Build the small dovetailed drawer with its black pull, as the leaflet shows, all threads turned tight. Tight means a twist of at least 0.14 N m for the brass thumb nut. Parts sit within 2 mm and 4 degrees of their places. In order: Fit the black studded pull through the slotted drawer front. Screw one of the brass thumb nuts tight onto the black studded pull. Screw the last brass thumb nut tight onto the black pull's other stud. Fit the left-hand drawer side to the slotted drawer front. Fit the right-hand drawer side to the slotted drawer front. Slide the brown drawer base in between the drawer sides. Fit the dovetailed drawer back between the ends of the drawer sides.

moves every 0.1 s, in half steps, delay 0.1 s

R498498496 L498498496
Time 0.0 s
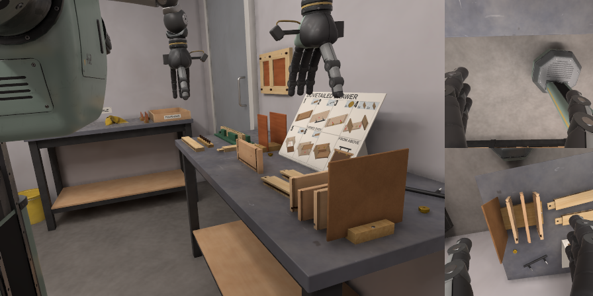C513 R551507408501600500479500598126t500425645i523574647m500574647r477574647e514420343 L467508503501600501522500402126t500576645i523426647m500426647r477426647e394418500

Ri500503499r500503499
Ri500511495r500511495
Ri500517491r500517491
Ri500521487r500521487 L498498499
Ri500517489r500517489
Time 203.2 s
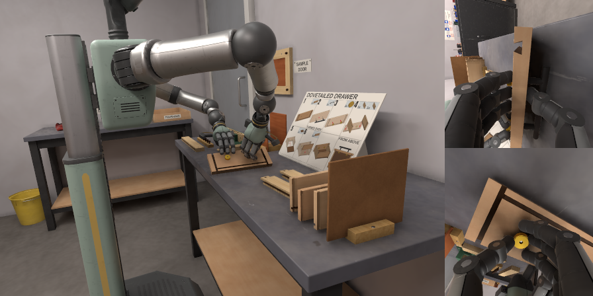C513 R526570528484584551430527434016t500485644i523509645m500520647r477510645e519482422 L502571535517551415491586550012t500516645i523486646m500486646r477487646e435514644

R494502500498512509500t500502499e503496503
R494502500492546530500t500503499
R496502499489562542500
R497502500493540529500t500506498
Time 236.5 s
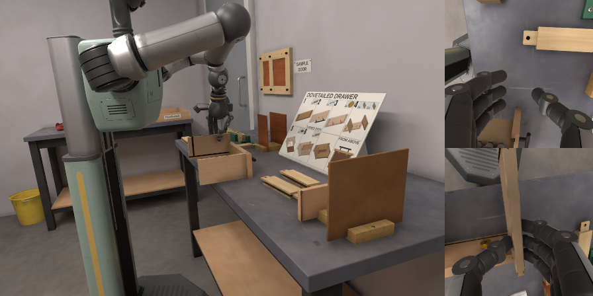C513 R493555543493598520475479595006t500484644i523508646m500508646r477508646e509463458 L495551583494600497596507528034t500527645i523475647m500475647r477475647e460466643

R498534499500500500500
R498522499
R499516497e500504506
R497514497
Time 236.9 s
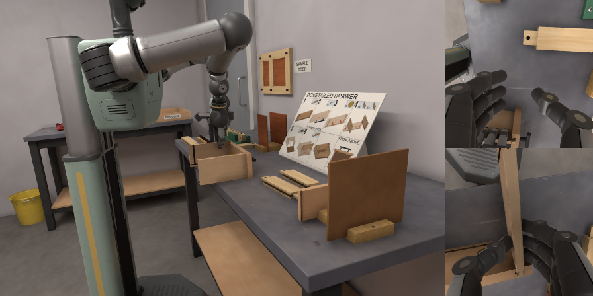C513 R494563543492598520475479595006t500484644i523508646m500508646r477508646e510468460 L495551583494600497596507528034t500527645i523475647m500475647r477475647e460466643

hold
hold
hold
R499500497t500516493i500489495m500490496r500489495
Rt500506498i500496499m500497499r500496499
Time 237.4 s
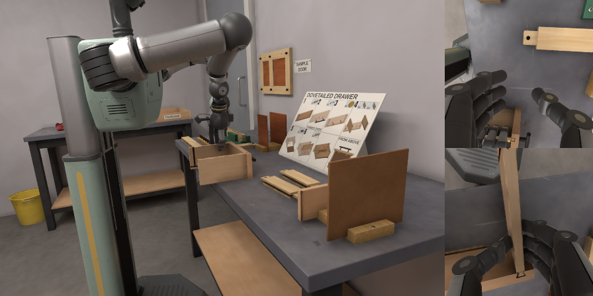C513 R493564543493598520475479595006t500484644i523508646m500508646r477508646e510469460 L495551583494600497596507528034t500527645i523475647m500475647r477475647e460466643

Rt500499500i500501500m500501500r500501500
hold
Ri500501500m500501500r500501500
Rt500499500i500501500m500501500r500501500
Rt500497500i500503500m500503500r500503500
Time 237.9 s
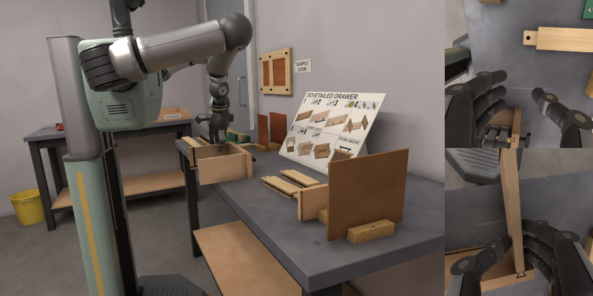C513 R493564543492598520475479595010t500482644i523510646m500510646r477510647e510469460 L495551583494600497596507528034t500527645i523475647m500475647r477475647e460466643

Rt500494500i500508500m500507500r500508500
Rt500494500i500508500m500508500r500509500
Rt500496501
R498494499t500499501m500504500
R498478499t500501500
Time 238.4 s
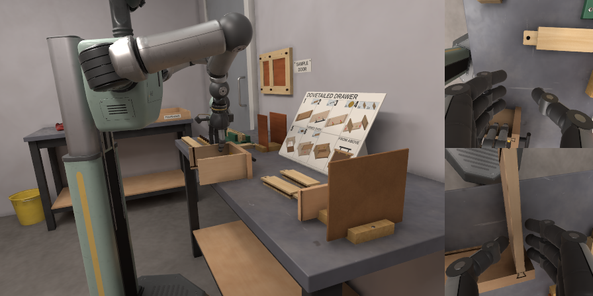C513 R493564543492598520475479595023t500477644i523518646m500517646r477518647e510469460 L495551583494600497596507528034t500527645i523475647m500475647r477475647e460466643

R499458497t500501500i500502500m500502500r500501500
R497442497t500502500i500501500m500501500
R497436497
R498440499
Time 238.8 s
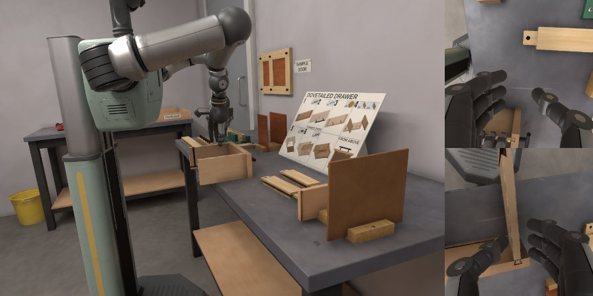C513 R493556543493598520475479595025t500477645i523520646m500520646r477520647e510464459 L495551583494600497596507528034t500527645i523475647m500475647r477475647e460466643

R498450499
R499470497
hold
R498498499
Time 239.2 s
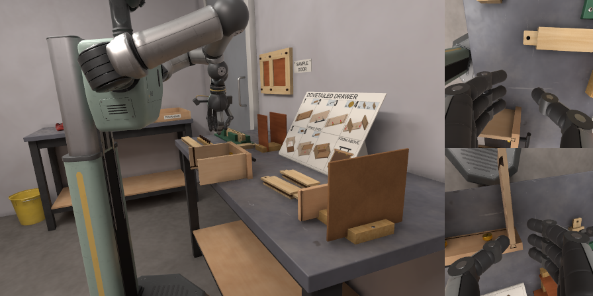C513 R493546543493598520475479595024t500478645i523520646m500520647r477520647e508459457 L495551583494600497596507528034t500527645i523475647m500475647r477475647e460466643

hold
hold
hold
B498503500
B491511502
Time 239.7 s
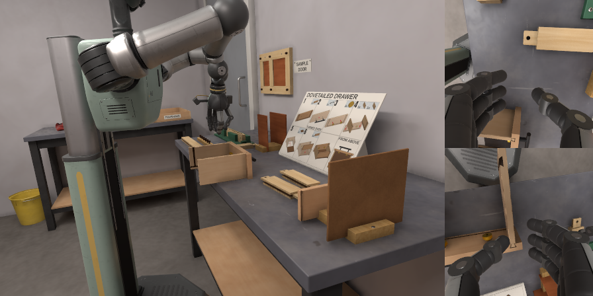C513 R493546543492598520475479595024t500478645i523520646m500520647r477520647e508459457 L495551583494600497596507528034t500527645i523475647m500475647r477475647e460466643

B481523504
B472534506
B466542507
B463544507
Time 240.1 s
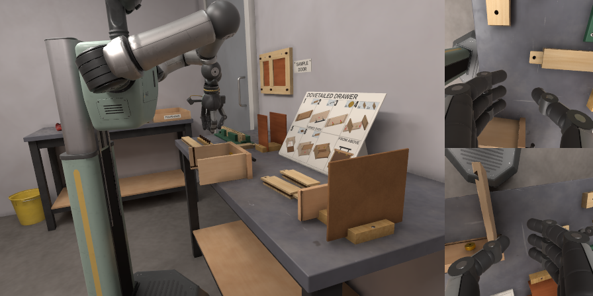C513 R484546554492598520474478594024t500478645i523520646m500520647r477520647e502459467 L485551594494600497596507529034t500527645i523475647m500475647r477475647e451466652

B465542507
B469537506
B477528505
B487516503
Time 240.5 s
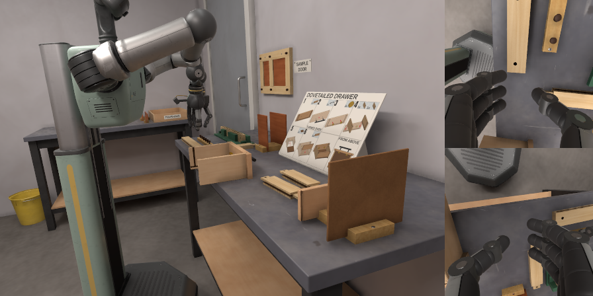C513 R468546575492598519472479594024t500478645i523520646m500520647r477520647e487459487 L468551614494600496595507531034t500527645i523475647m500475647r477475647e433466671

hold
hold
hold
hold
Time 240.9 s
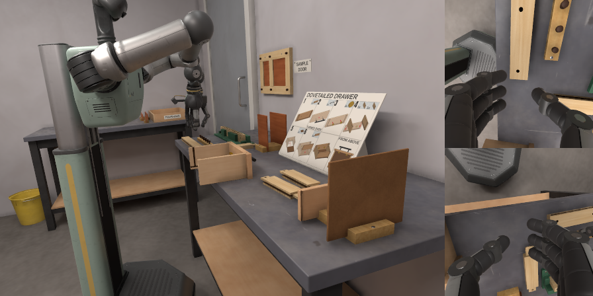C513 R467546576492598520472478594024t500478645i523520646m500520647r477520647e484459491 L467551616494600497595507531034t500527645i523475647m500475647r477475647e430466675

hold
hold
hold
R502498494500500500500
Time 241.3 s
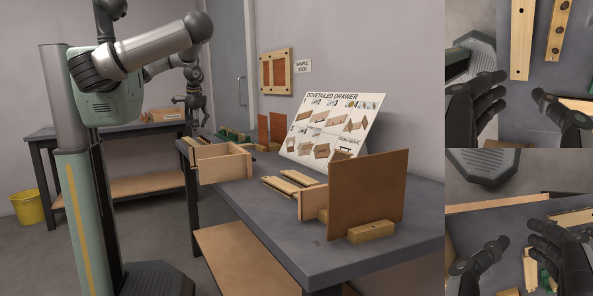C513 R466546577492598520472479594024t500478645i523520646m500520647r477520647e484459492 L466551617494600497595507531034t500527645i523475647m500475647r477475647e429466676

hold
hold
E495500
E474500
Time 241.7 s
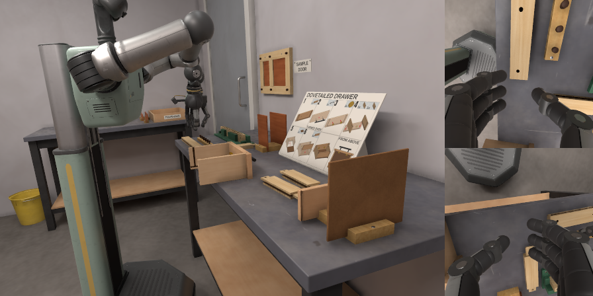C513 R467546577492598520472479594024t500478645i523520646m500520647r477520647e484459492 L466551616494600497595507531034t500527645i523475647m500475647r477475647e429466676

E443499
E409498
E385498
E376498
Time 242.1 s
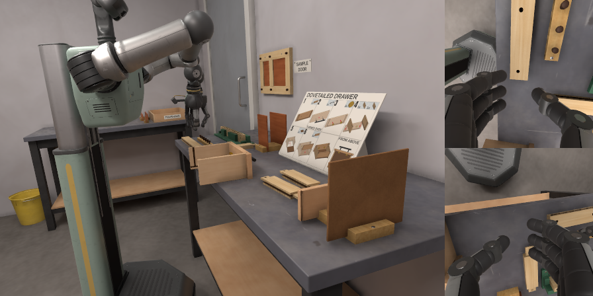C513 R467546577492598519472479594024t500478645i523520646m500520647r477520647e484459492 L466551617494600497595507531034t500527645i523475647m500475647r477475647e429466676

E385498
E410498
E446499
hold
